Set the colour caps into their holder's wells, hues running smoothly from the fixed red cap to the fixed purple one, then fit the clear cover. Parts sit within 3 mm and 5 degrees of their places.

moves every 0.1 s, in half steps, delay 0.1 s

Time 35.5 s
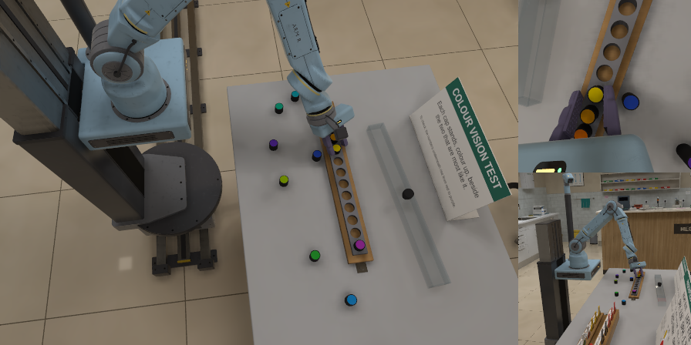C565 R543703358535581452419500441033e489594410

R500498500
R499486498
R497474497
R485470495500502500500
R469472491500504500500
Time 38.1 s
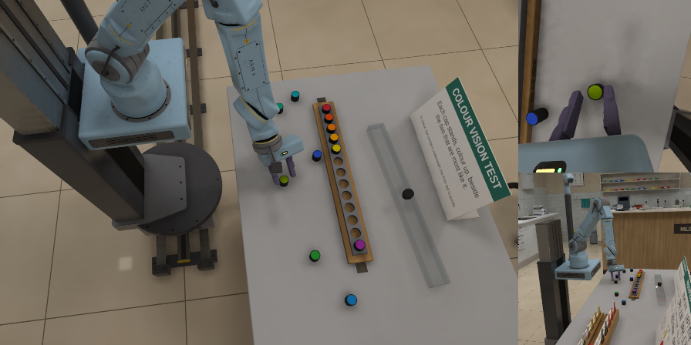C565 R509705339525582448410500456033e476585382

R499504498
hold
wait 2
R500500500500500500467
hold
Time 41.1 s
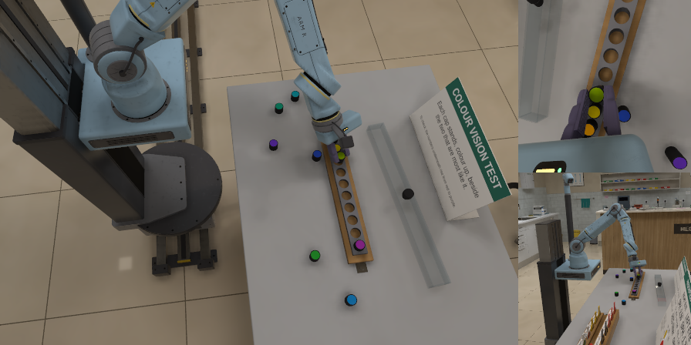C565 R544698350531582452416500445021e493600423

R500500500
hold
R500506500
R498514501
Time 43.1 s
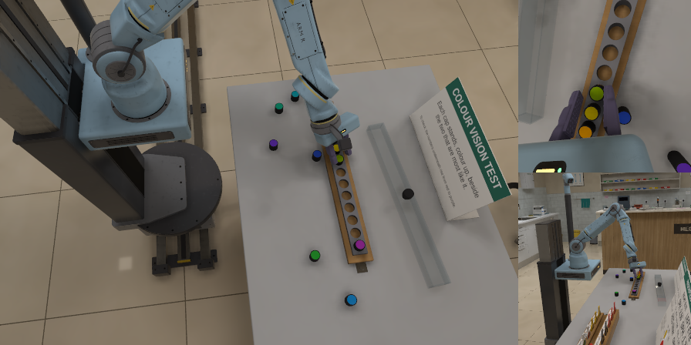C565 R544700350531582452416500445033e493600420

R470474426497512499500
R463484409497514499500
R459490398497518499500
R460494400497518499500
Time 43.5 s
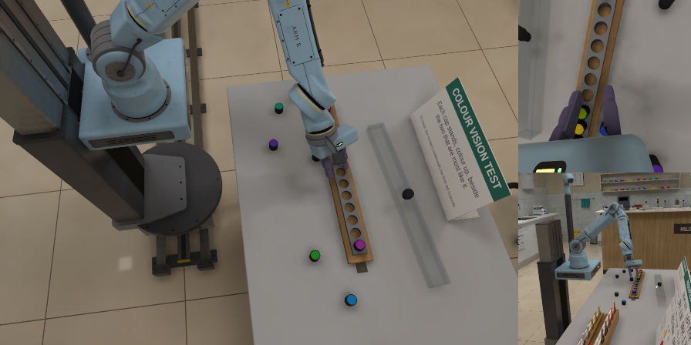C565 R538694336528581449412500452033e493598414

R460500400497518499500
R459506398497518499500
R462512401497518499500
R465516408497516499500
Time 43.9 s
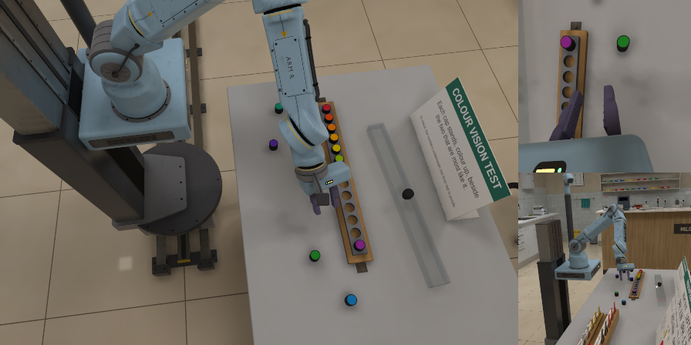C565 R529694313521580444406500465033e495601400

R475520428498510501500
R486522452498506501500
R495518476
R499510492
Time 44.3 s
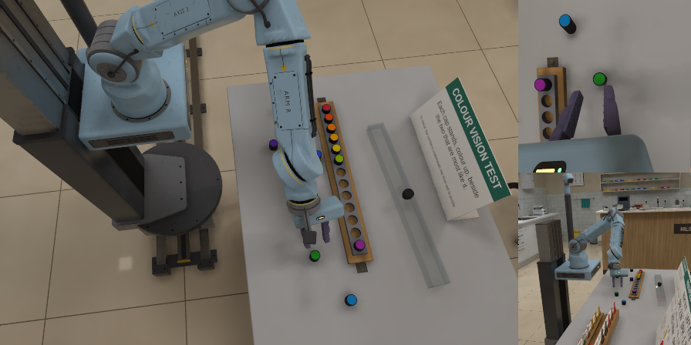C565 R524698297516579441404500473033e498607389

R501502497
R503502501
hold
hold
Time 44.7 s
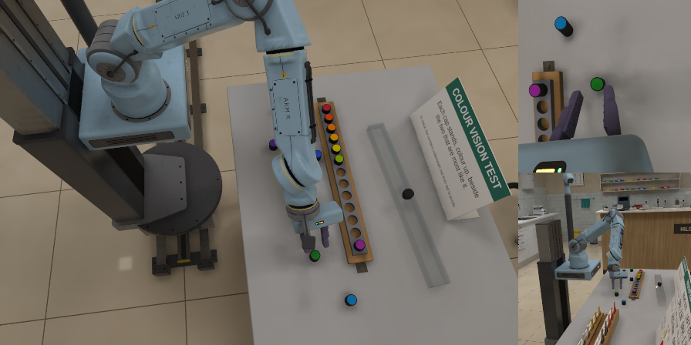C565 R524700296516579441404500474033e498608387

R500502500
R500510494
R502520489
R503524486500502500500
R502522489
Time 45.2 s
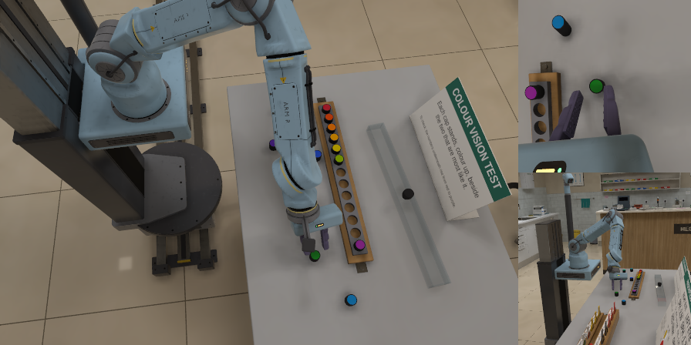C565 R524701295516579441404500474033e498609384

R502514493
R500508494
R501504497e492494486
R502502499e493494488
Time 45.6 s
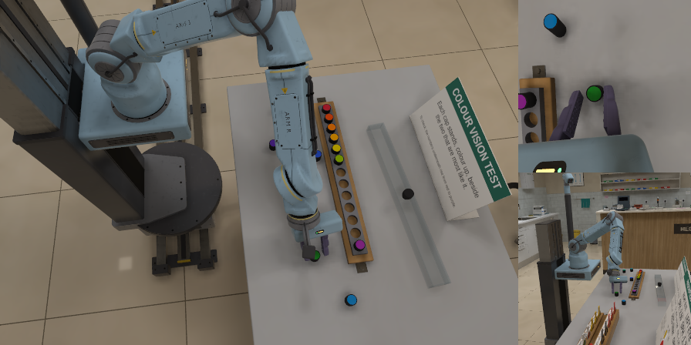C565 R524706293515579441403500474033e499611382

Re499498496
hold
hold
hold
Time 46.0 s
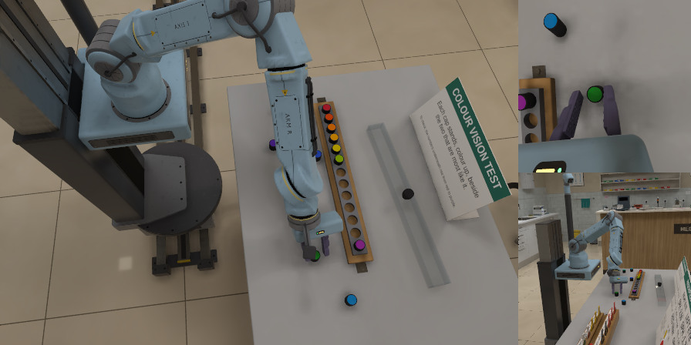C565 R525706293516579441403500474033e498611380

R500500500500500500467
hold
hold
hold
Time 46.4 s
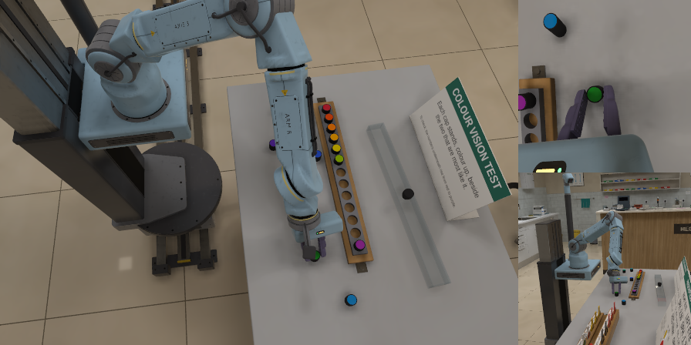C565 R525706293516579441403500474022e498611380

hold
hold
R500492500
R500480500
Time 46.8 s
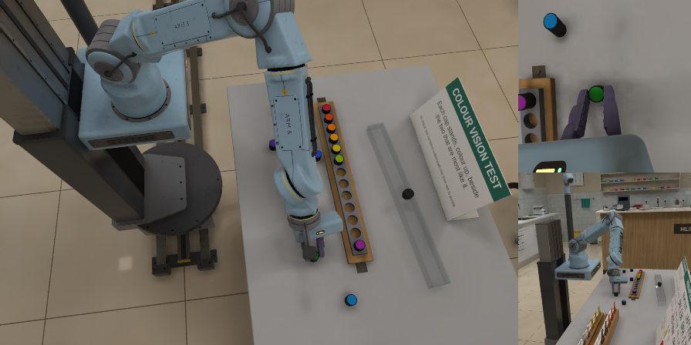C565 R525706293516579441403500474021e498611380

R504464509500498500500
R509450522500494500500
R518448547500492500500
R530458572500490500500
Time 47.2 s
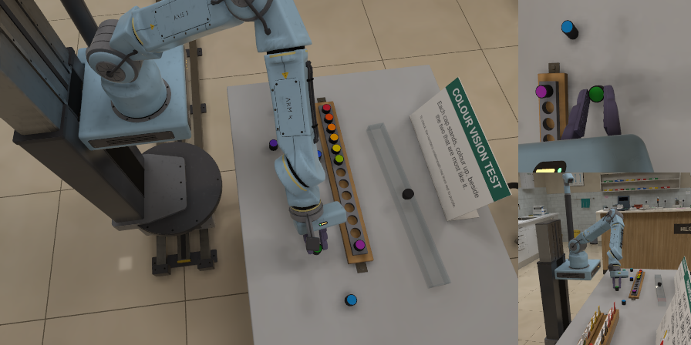C565 R526697296517579441404500471021e498608386

R539470590500486500500
R541480596500484500500
R542490598500484500500
R543498601500484500500
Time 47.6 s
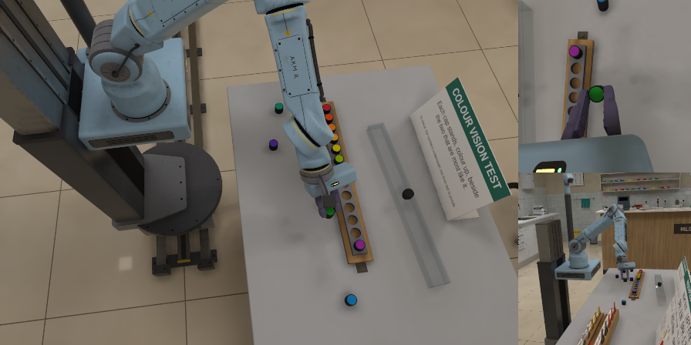C565 R534691316524579444408500461021e496601402

R541506602500486500500
R540514600500486500500
R535524581501488502500
R522532552
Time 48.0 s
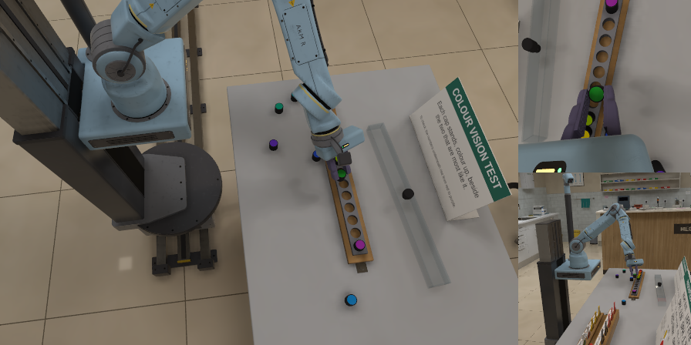C565 R543693338530579447413500451021e494600417

R512530525500496500500
R504520509
R500506500
hold
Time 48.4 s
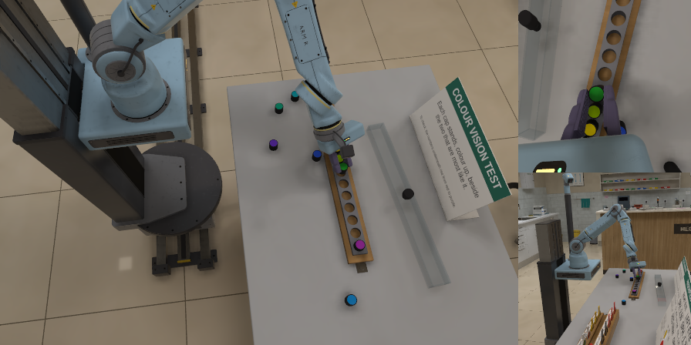C565 R545698343531579447414500449021e495602419

R500502500
hold
hold
hold
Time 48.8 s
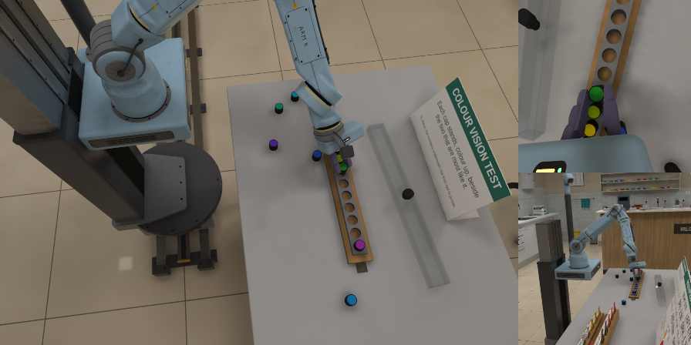C565 R545698343531579447414500449021e495601418

R502508499
R502514499
R500516500
R500512500
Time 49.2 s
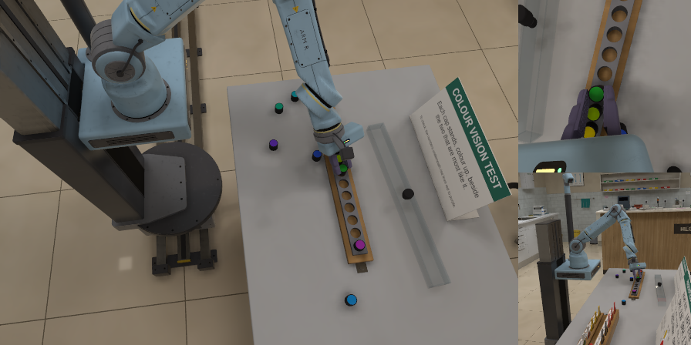C565 R545700343531579447414500449021e495602417

R500512500
R500512500
hold
hold
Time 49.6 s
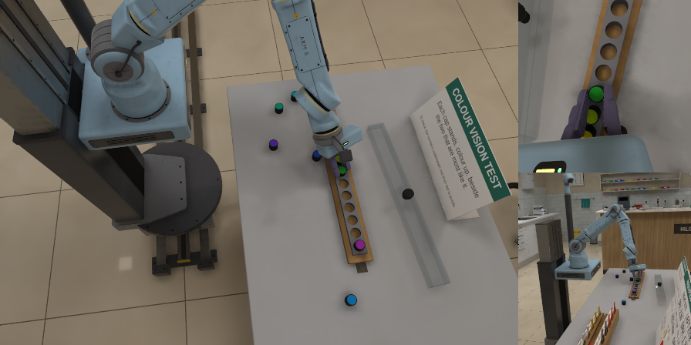C565 R545703343531579447414500449021e495601412

hold
R500500500500500500511
hold
hold
hold
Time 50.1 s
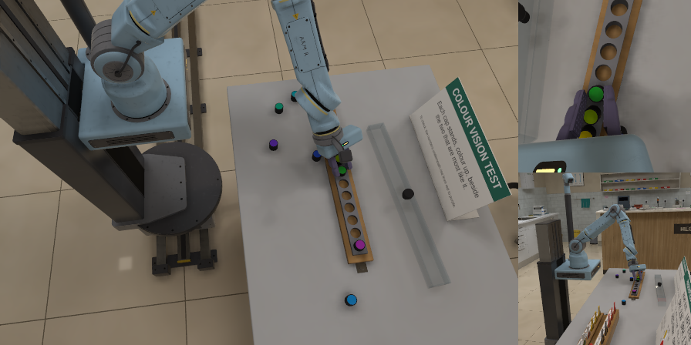C565 R545703343531579447414500449031e495601412

R500494500
R500480500
R493470509
R482466526
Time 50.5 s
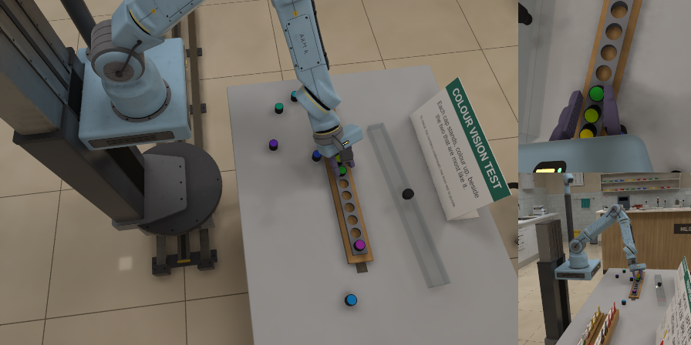C565 R545701343531579448414500449033e495601415

R467468547502502499500
R453476567503502501500
R443484580503502501500
R440492583503502501500
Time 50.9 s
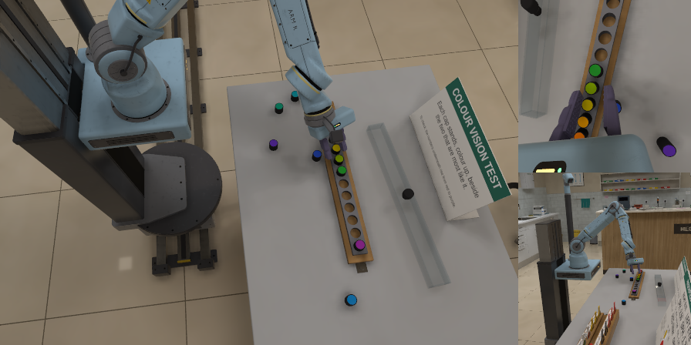C565 R538694353531580448414500449033e488596426

R438498584503504501500
R438500586501504504500
R438504586501502504500
R438508586503502501500
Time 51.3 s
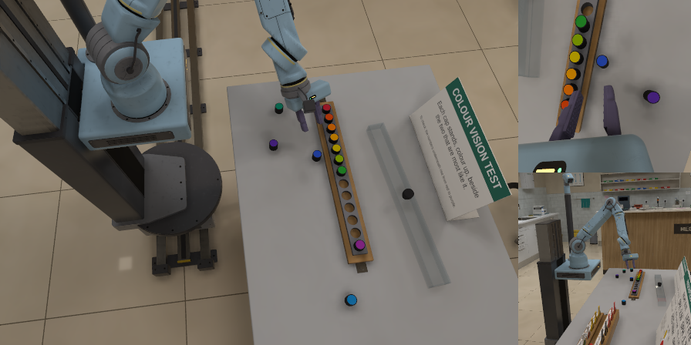C565 R525692371529581449413500451033e477591442

R436512580503504501500
R440516583
R450524571501502502500
R464530541
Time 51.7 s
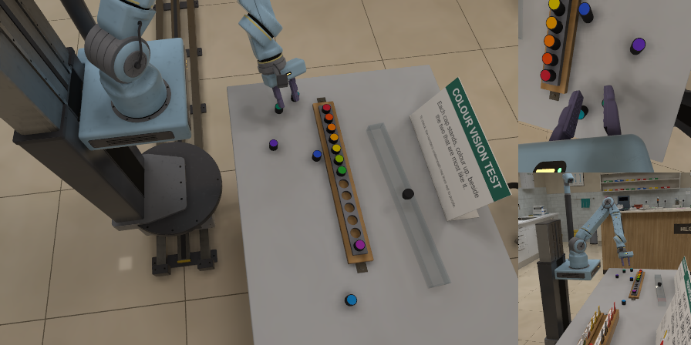C565 R513694388528582450412500452033e464591459

R483528522
R494516507503500501500
R500508500
hold
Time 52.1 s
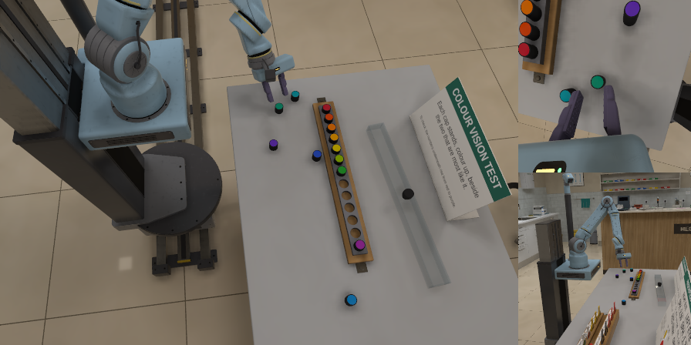C565 R506699396527583450412500453033e464588453

hold
hold
R503510490
R504522483
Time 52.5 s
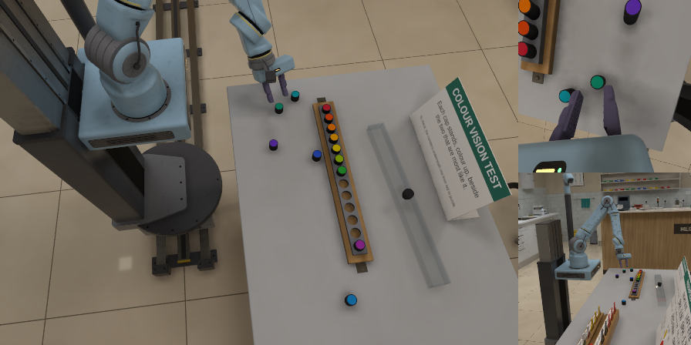C565 R506700396526583451412500453033e465587452

R506524483500500500500
R506520489
R504514494
R502510495
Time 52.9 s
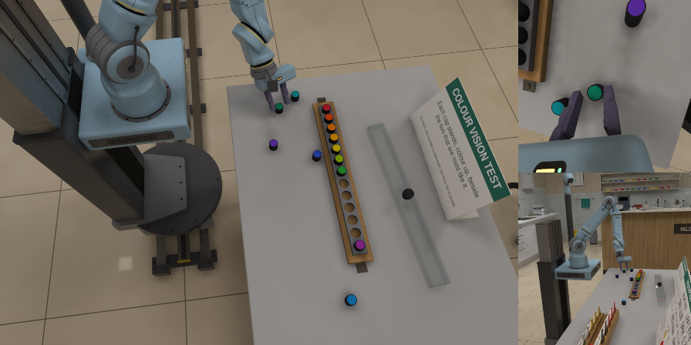C565 R507705393526583450412500453033e472587443

hold
hold
R500500500
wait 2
R500500500500500500467
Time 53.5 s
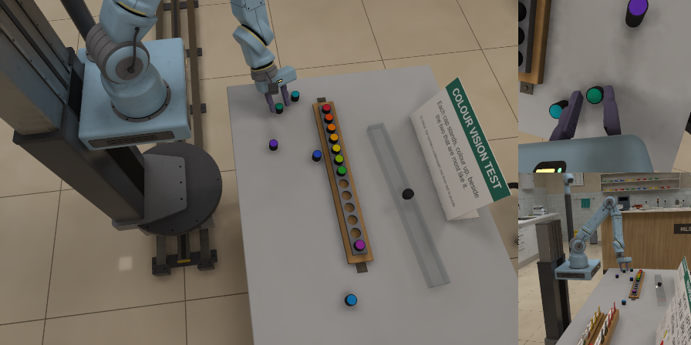C565 R508706392526583451412500453033e474588441

hold
hold
hold
hold
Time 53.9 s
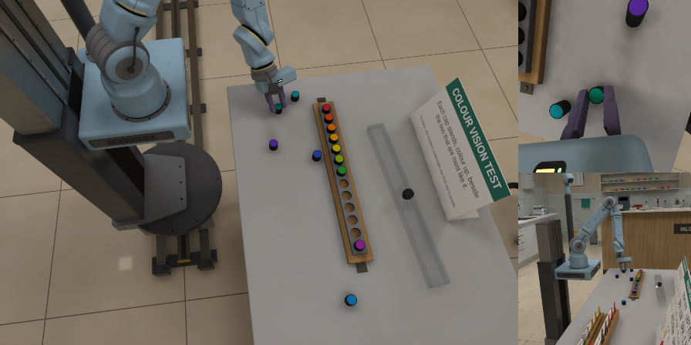C565 R508706392526583451412500453022e474588441

hold
R500492500
R500480500
R502468495
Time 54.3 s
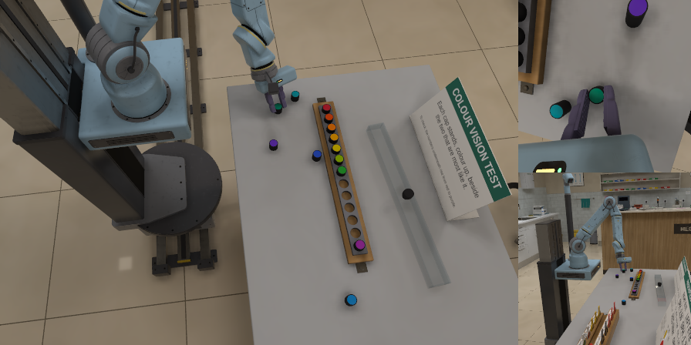C565 R508705392526583451412500453021e473587441

R508460486e464498546
R520454469e475514559
R536454448e500526545
R549462428e526526512
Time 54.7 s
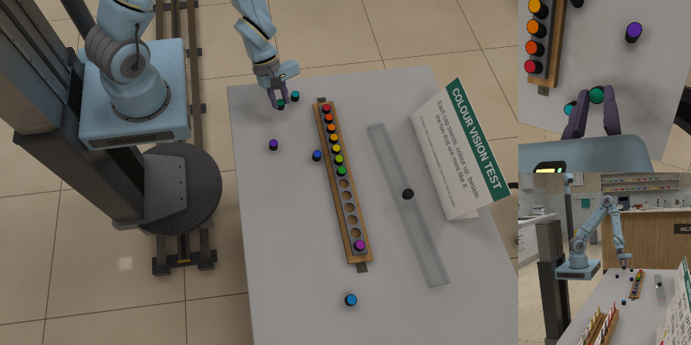C565 R510697389527583451412500453022e467587449

R553474420e543520477
R554482417e552516457
R554486417e554516450
R554492417
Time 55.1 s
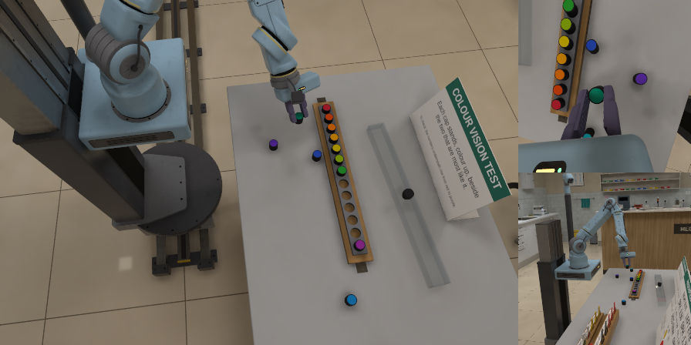C565 R521690372526583451412500453022e475592447

R555496419
R555500419
R555504419
R553510420
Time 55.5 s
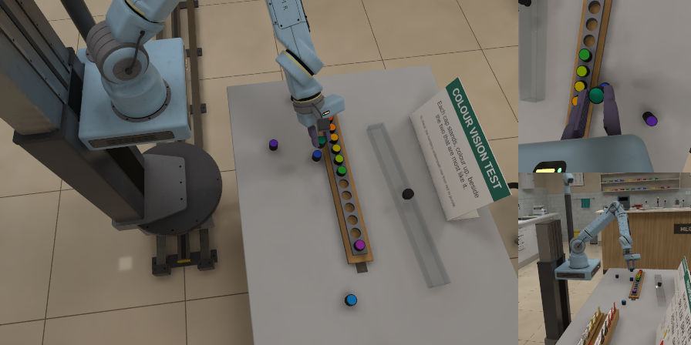C565 R533690354526583451412500453021e487598436

R552518422
R542526437
R526532462
R513526484
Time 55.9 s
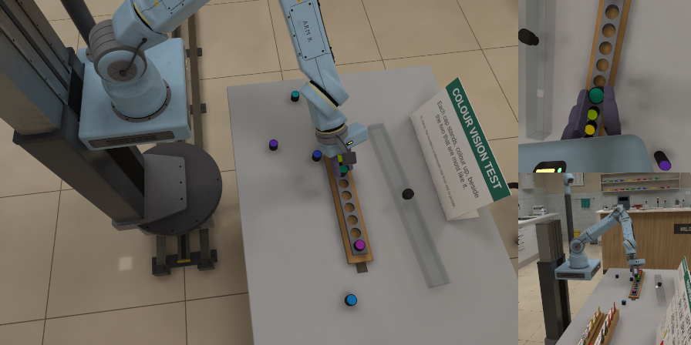C565 R544694337526583451412500453021e498607423

R505516496
R500508500
hold
hold
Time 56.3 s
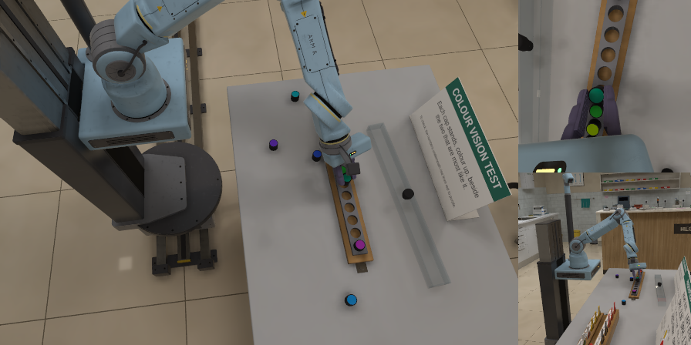C565 R546698335526583451412500453021e500610419

hold
R500510500
R498518501
R498518501
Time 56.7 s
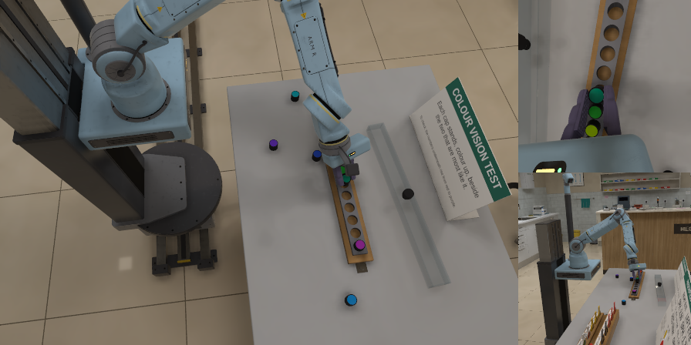C565 R546700335526583451412500453021e501610419

R501514502
R500514500
R500514500
R500508500
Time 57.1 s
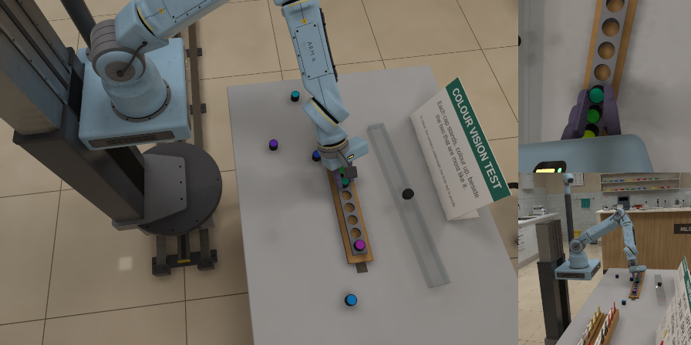C565 R546703335526583451412500453021e501611418

hold
hold
R500502500498500501511
hold
hold
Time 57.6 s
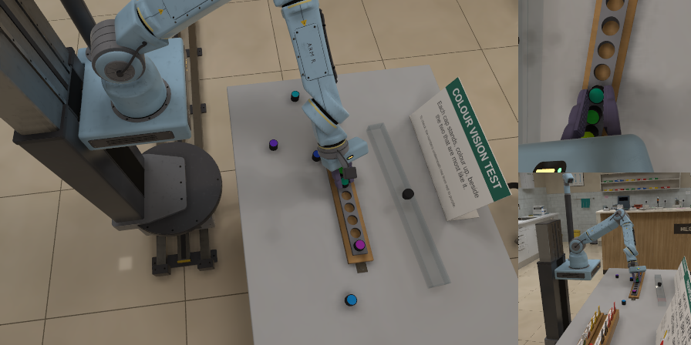C565 R546703335527583450412500453022e501611417

hold
R500494500
R497482499
R495470508502498499500
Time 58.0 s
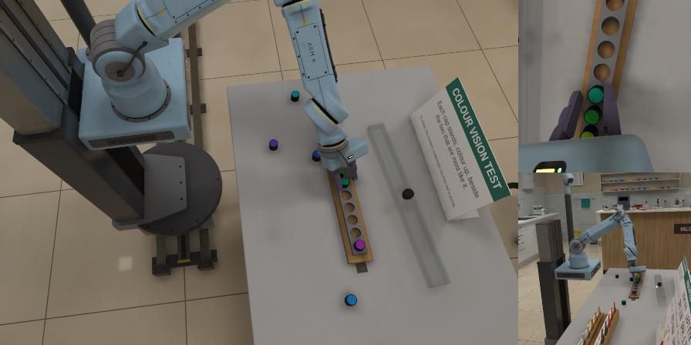C565 R546703335526582450412500453033e501611418

R490464523502494499500
R482466548500492500500
R471472571498488501500
R466480579498486501500
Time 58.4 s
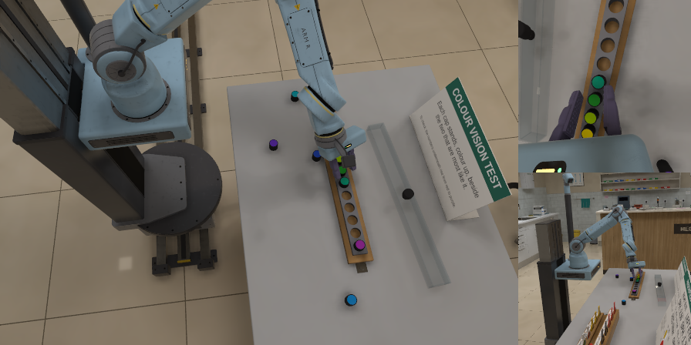C565 R543696341528583452414500450033e496604422

R468490568500488500500
R475498559500490500500
R475498557500490500500e446436443
R473498559500488500500
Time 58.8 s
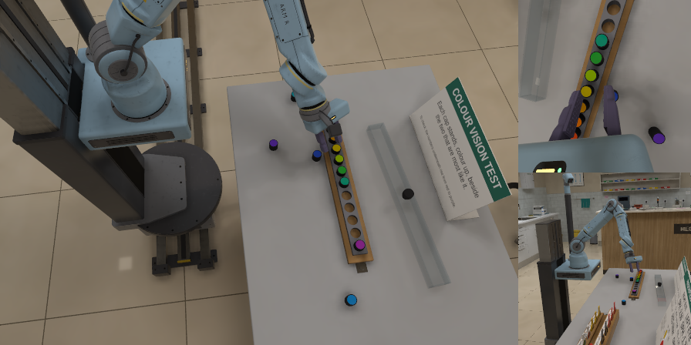C565 R537693356533582454419500441033e485591423

R475496559500488500500
R473500570500486500500
R467502581500484500500
R462502585500482500500
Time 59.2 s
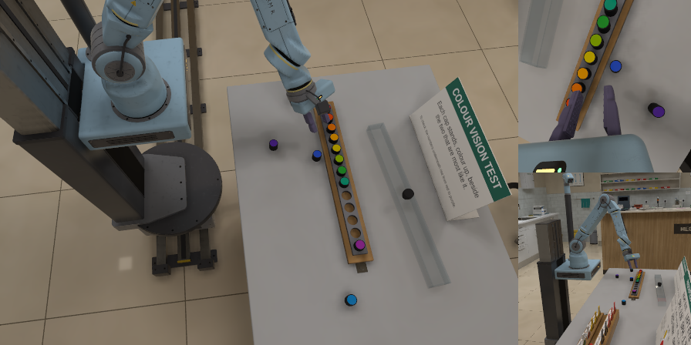C565 R531692371538582457425500434033e474580414

R463506593500482500500
R463510593500482500500
R465516593500484500500
R469522582500486500500
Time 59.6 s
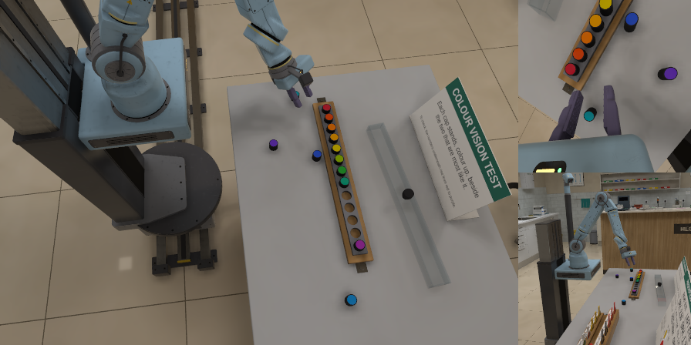C565 R522693390544582462435500424033e468576416

R481528557500490500500
R492526531502494499500
R500518511
R501510502
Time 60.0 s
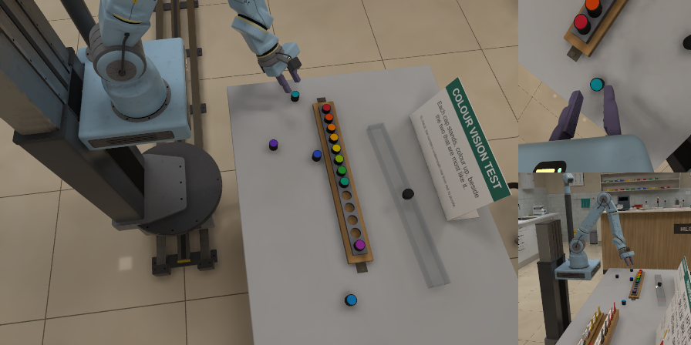C565 R517698404547582466441500419033e470578420

R502504499
hold
hold
hold
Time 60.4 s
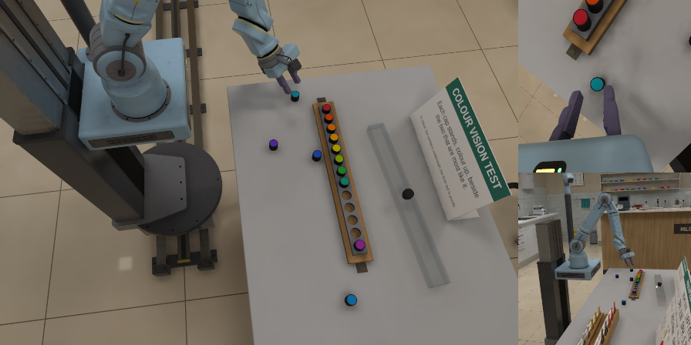C565 R518700404547582467441500419033e471579420

R505512496
R509522490
R511524489
R508520493
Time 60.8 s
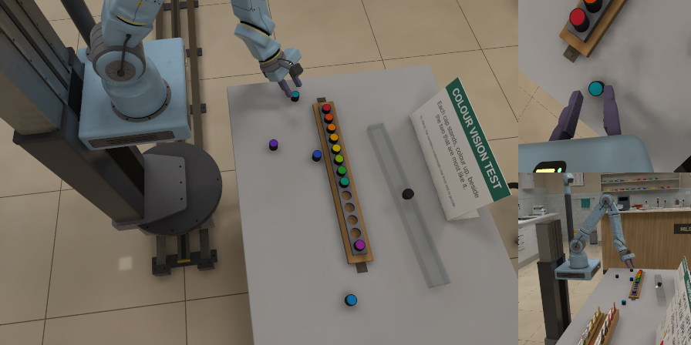C565 R519703402547582466441500419033e474581419

R507514495
R505508496
R502504499
hold
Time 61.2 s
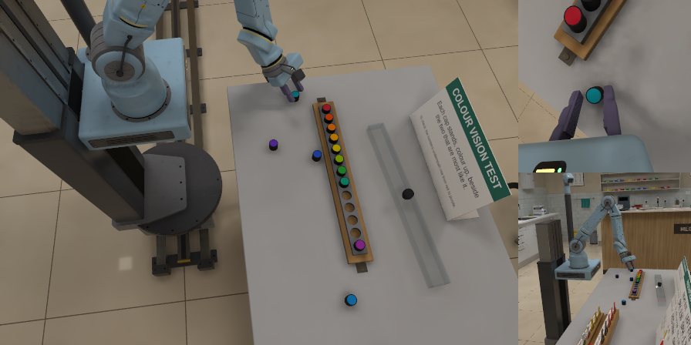C565 R520705401547582466441500419033e478584418

hold
hold
R500500500500500500467
hold
hold
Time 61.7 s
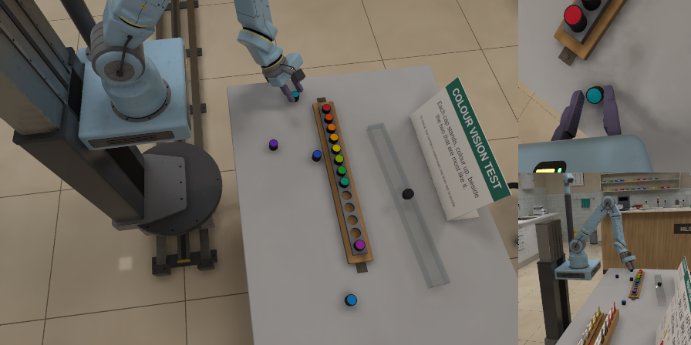C565 R520706401547582467441500419026e478584418

hold
hold
hold
R500492500
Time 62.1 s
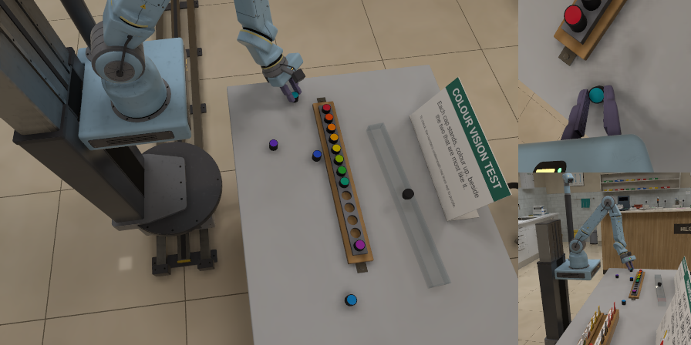C565 R520706401547582467441500419021e478584418

R500478500
R503464490500502500500
R508452476500506500500
R517450450500512500500
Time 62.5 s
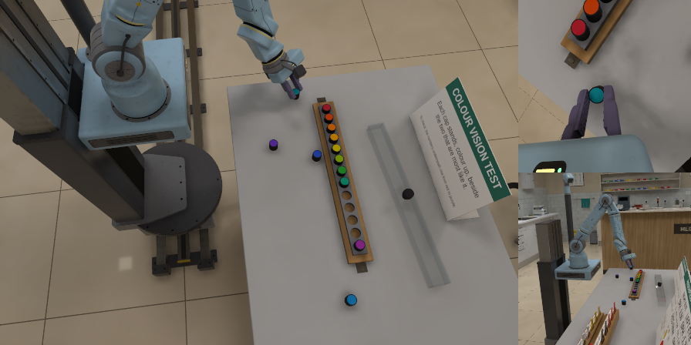C565 R521700400546582466440500420021e474581418

R525456426500514500500
R533466408500516500500
R534476399498518501500
R532484404498518501500
